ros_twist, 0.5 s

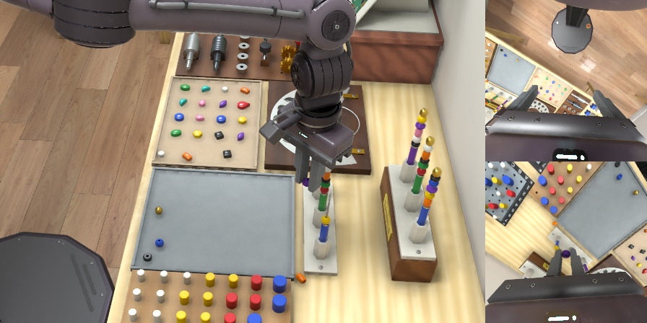R 504 -555 183, 0 0 -100, -34 94 0, 16. L 304 -53 413, 0 0 -100, 0 100 0, 110. Base. Camera 85 -1170 922, 32 65 -69, 90 -43 2

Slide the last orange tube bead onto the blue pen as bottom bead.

right_twist: {linear: {x: -0.100, y: 0.101, z: -0.170}, angular: {x: 0.00, y: 0.00, z: 0.00}}
right_gripper: {position: 0.012}
left_twist: {linear: {x: 0.001, y: 0.000, z: 0.000}, angular: {x: 0.00, y: 0.00, z: 0.00}}
left_gripper: {position: 0.110}
cmd_vel: {linear: {x: 0.000, y: 0.000}, angular: {z: 0.000}}
